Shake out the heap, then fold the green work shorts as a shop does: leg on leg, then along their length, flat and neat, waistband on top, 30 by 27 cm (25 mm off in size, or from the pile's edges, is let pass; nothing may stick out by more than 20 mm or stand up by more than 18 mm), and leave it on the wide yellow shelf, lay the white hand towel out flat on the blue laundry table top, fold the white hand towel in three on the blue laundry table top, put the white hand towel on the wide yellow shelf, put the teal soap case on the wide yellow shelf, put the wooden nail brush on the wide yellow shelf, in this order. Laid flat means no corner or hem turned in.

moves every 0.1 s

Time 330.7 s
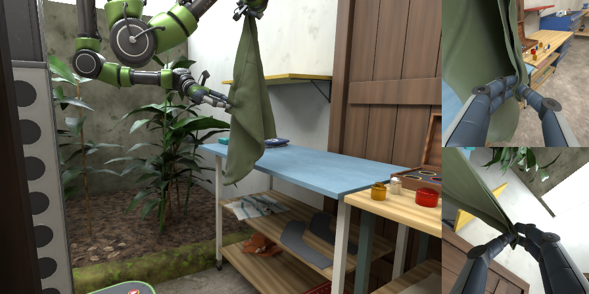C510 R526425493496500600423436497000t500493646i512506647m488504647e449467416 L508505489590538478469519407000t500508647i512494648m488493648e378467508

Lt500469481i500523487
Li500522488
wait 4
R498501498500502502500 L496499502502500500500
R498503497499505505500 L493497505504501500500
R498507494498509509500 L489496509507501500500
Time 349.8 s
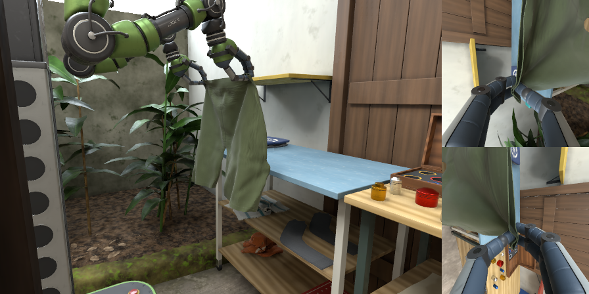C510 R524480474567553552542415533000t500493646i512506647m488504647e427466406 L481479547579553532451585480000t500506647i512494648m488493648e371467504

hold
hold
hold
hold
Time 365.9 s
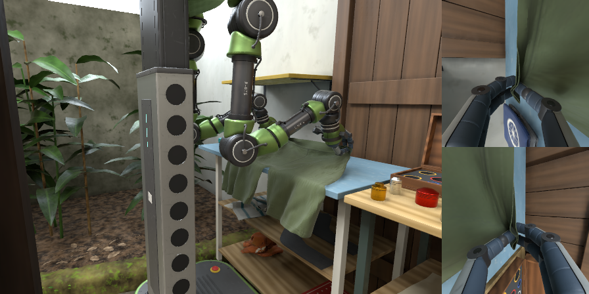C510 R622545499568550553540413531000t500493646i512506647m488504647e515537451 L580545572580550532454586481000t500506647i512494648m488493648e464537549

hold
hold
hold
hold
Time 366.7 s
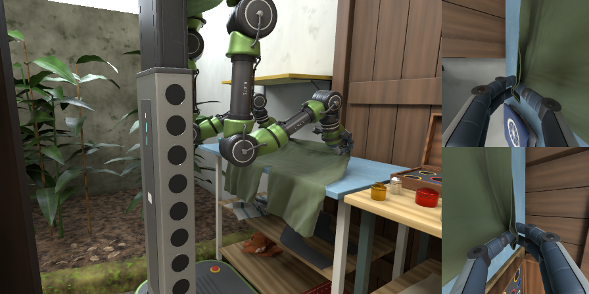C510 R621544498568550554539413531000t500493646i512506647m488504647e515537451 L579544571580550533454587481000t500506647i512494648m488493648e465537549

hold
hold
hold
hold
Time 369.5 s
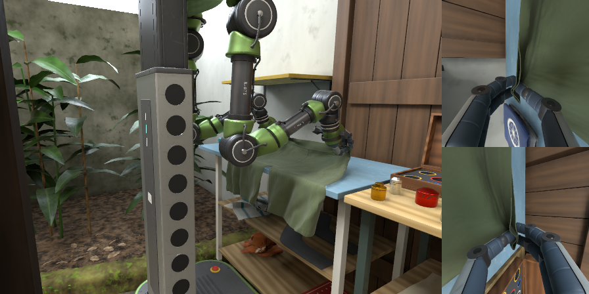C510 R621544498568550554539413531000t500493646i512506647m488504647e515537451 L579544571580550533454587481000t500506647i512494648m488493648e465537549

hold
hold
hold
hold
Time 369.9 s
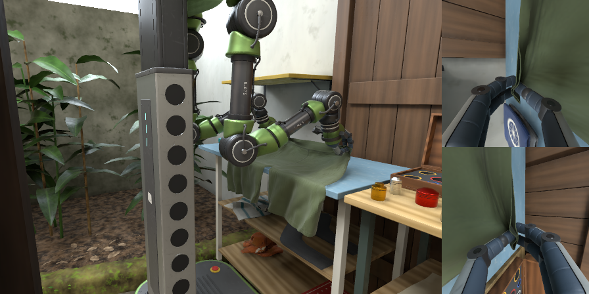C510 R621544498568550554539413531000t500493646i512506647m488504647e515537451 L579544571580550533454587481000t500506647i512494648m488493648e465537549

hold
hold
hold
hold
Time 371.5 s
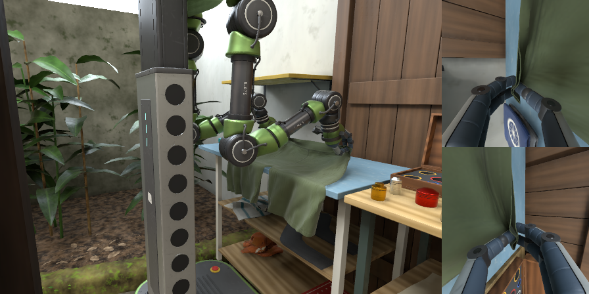C510 R621544498568550554539413531000t500493646i512506647m488504647e515537451 L579544571580550533454587481000t500506647i512494648m488493648e465537549

hold
hold
hold
hold
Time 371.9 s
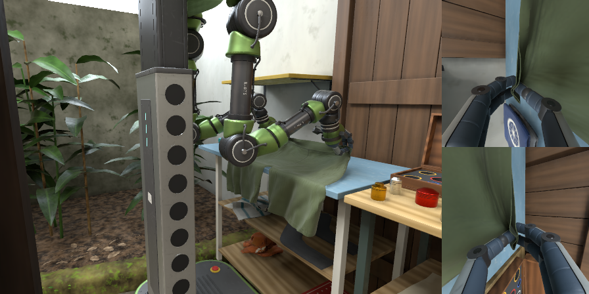C510 R621544498568550554539413531000t500493646i512506647m488504647e515537451 L579544571580550533454587481000t500506647i512494648m488493648e465537549

hold
R504501503500500501500 L504501503500499501500
R510502507499501502500 L510502506499499502500
R518504511498502503500 L518504511498499504500
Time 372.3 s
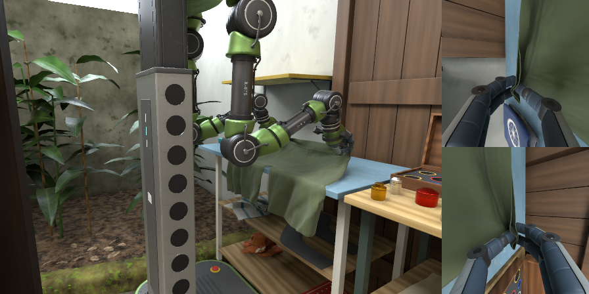C510 R623545499568551553540414531000t500493646i512506647m488504647e517537452 L581545572579551533453586480000t500506647i512494648m488493648e467537549

R524505515496502504500 L524505514498498505500
R527506516496502505500 L527506517498498506500
R528507517496502505500 L528507517497498506500
R527507517496502506500 L527507517497498506500
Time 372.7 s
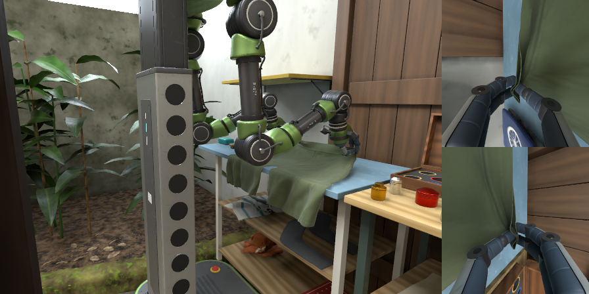C510 R632548505566557549546418533000t500493646i512506647m488504647e529537456 L590548577575557533448582477000t500506647i512494648m488493648e479537551

R527507517496502506500 L527507517497497506500
R527506517496502506500 L527507517497497506500
R528507517496503506500 L527507517497497507500
R528507516495503506500 L528507516497498507500
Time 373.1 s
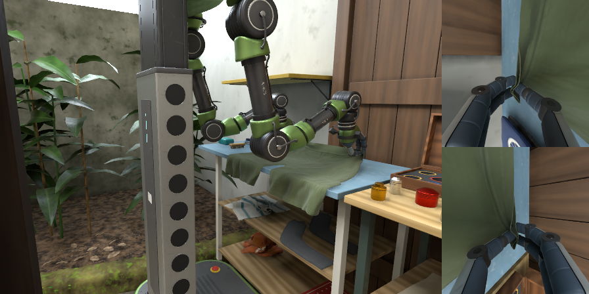C510 R640550510563563545552422536000t500493646i512506647m488504647e543535462 L598550583570563533443577473000t500506647i512494648m488493648e493534554

R528508516495503507500 L528508516496498508500
R528508516495502507500 L528508517496498508500
R527508517495502508500 L527508517495497509500
R527508517494502509500 L527508516495497509500
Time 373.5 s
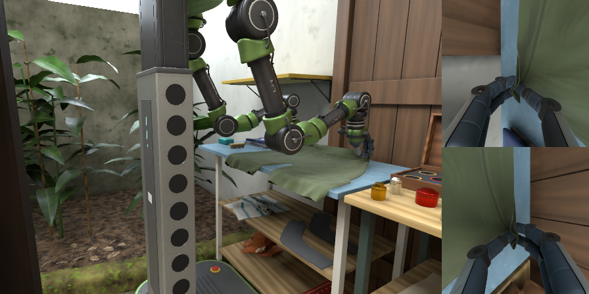C510 R652554516558572538561431539000t500493646i512506647m488504647e556530468 L610554589561572531436569467000t500506647i512494648m488493648e507528559

R527508517494503509500 L527508517495497510500
R528508516494503509500 L528509517495497510500
R527508516494503509500 L527509516495498509500
R523507513495502508500 L522507513496498508500
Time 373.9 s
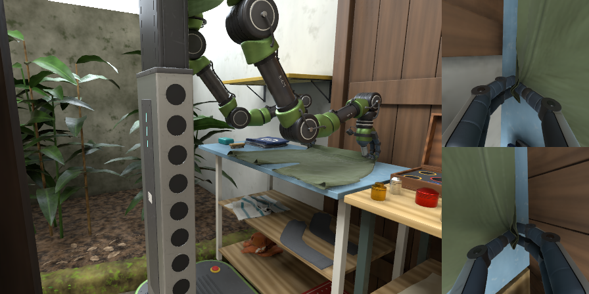C510 R662558522550581531569441542000t500493646i512506647m488504647e570522476 L620558595551581529429558460000t500506647i512494648m488493648e522519564

R516505510496502506500 L516505510497498506500
R508502505 L508502506
R503500502
hold
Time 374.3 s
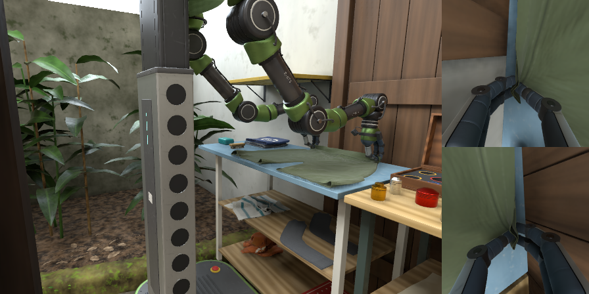C510 R666559525546585527573447542000t500493646i512506647m488504647e576517480 L624559598546585527427553457000t500506647i512494648m488493648e528513566

R499499500500500500500 L499499500
hold
Ri500480489 Lt500471482m500522488
R500497500t500517490i500488493m500487493 L500498501t500481488i500513492m500514492
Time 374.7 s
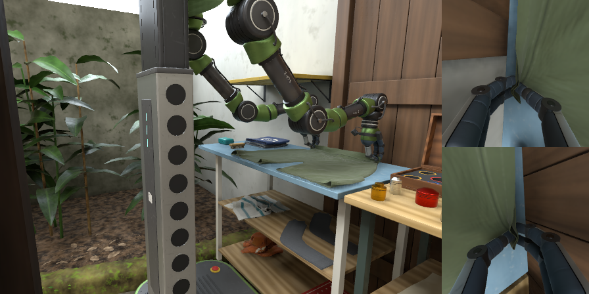C510 R666560525546585527573447542000t500493646i512506647m488504647e576516480 L624559598546585527427553457000t500506647i512494648m488493648e529513566

R501495500t500499497i500504498m500504498 L500496501t500501496i500497497m500498497
Rt500486499i500514499m500516499 L500495501t500515499i500485499m500487499
R500497500t500483501i500516500m500519500 Lt500518500i500483500m500485500
Rt500482501i500515500m500517500 Lt500519501i500484501m500485501
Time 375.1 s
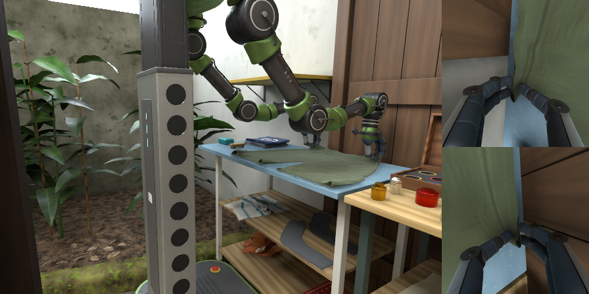C510 R667558525546585527573447542008t500487644i512513646m488511646e577516480 L625559598546585527427553457008t500513645i512488646m488487646e529513567

Rt500492501i500507500m500508500 Lt500508500i500493500m500493500
Rt500499500i500502500m500502500 Lt500501500i500498500m500498500
Li500501500m500501500
hold
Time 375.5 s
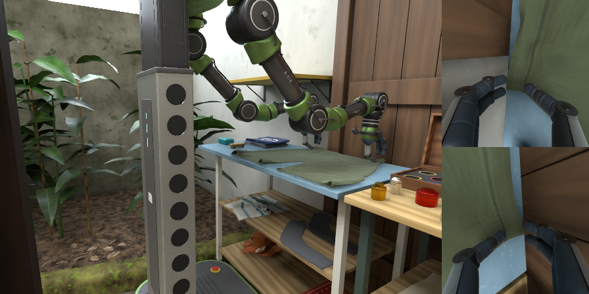C510 R667558525546585527573447542029t500476645i512523646m488523646e577516480 L625558598546584527427554458029t500524645i512478646m488477647e529513567

Rm500499500 L499500500499500500500
hold
L499499500
hold
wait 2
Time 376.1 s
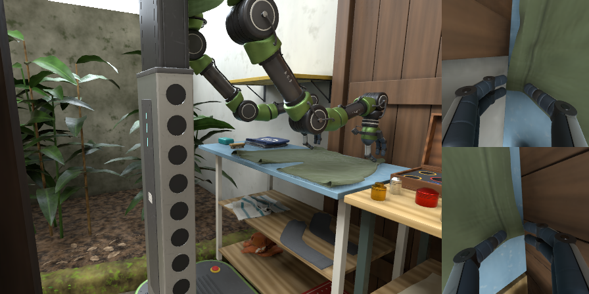C510 R667558525546585527573447542028t500477645i512523646m488522646e577516480 L625558598546585527427553457028t500523645i512478647m488478647e529513567

R500496501500500499500 L500497500501501499500
R501493502501500498500 L501494501502501498500
R502489502502500496500 L502489501503501496500
R503486502503500495500 L502486502503500495500
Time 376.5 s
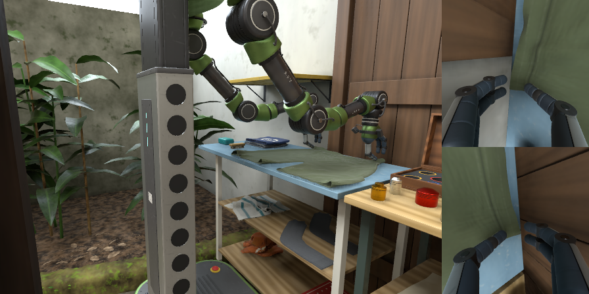C510 R667557526548583528572445542028t500477645i512523646m488522646e577516480 L625557598548583528428555459028t500523645i512478647m488478647e529513567

R503484502504500493500 L502484502504500493500
R502483502504500492500 L501484502504500492500
R501484501505500492500 L501483501505500492500
R500484501505500492500 L501483500505500492500
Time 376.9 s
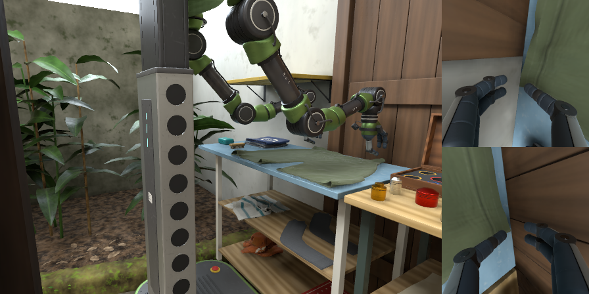C510 R669551526556577532566436538028t500477645i512522646m488522646e574518479 L627550599556577532433564462028t500523645i512478647m488478647e526516565

R500485500504500493500 L500486500504500493500
R499488500503500495500 L500489500503500495500
L499493501
hold
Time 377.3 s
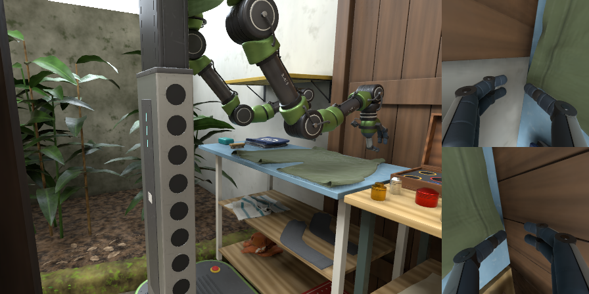C510 R669547527560572535563431536028t500477645i512522646m488522646e572520478 L627547599560572535437569464028t500523645i512478647m488478647e524517564

hold
hold
R495497501502502501500t500495500i500505500m500505500 L495499500498497498500t500504500i500496500m500496500
R489495501505505502500t500487500i500513500m500513500 L491498500496494496500t500513500i500487500m500487500
R482491503508509503500t500479500i500521500m500521500 L486498502493490493500t500521500i500479500m500479500
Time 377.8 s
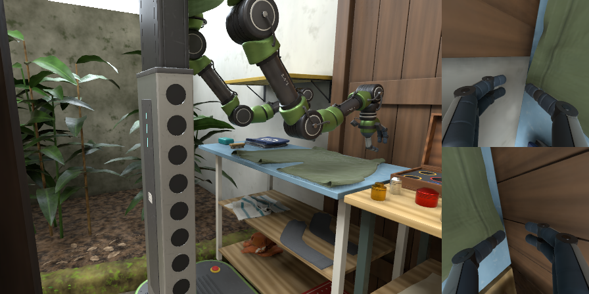C510 R668546527560572535564431533036t500473645i512526646m488526646e572521477 L626547599560572535439570461035t500527646i512475647m488474647e523518564

R476490504510512505500t500474500i500526500m500526500 L483497503491487491500t500526500i500474500m500474500
R473488505512513506500t500472500i500528500m500528500 L480498503490484490500t500526500i500474500m500474500
R472488505513514506500t500478500i500522500m500523500 L479497503489484489500
R471487505513514506500 L479497503489484489500
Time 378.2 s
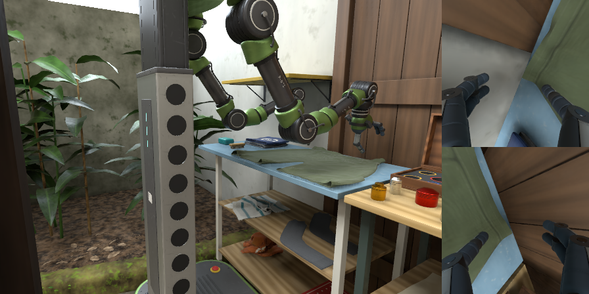C510 R659543528561571535572432513097t500442646i512557647m488556647e567524475 L620546600562569538456570444093t500556646i512446647m488446647e515523564

R471487505513514506500 L480497504489484489500
R470487506513514506500 L481497503489484489500
R469487506513514506500i500501500 L481497504489484489500
R469487506513514506500 L481497504489484490500
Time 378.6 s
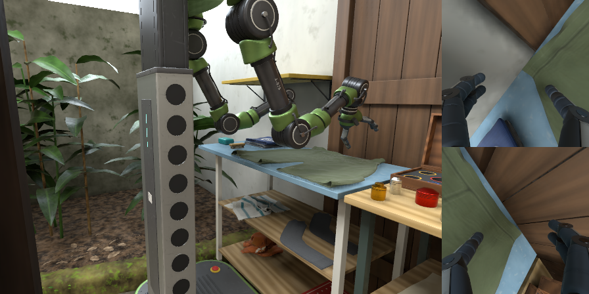C510 R649538530562570535577437490109t500437646i512562647m488563647e560528473 L613545602563566541478566428099t500559646i512443647m488443647e506528564

R469486506513513506500 L480497504489484490500
R470487506512513507500 L482497504489484489500
R471488506511512508500 L483498503489484489500
R473488505511511508500 L484498504489484489500
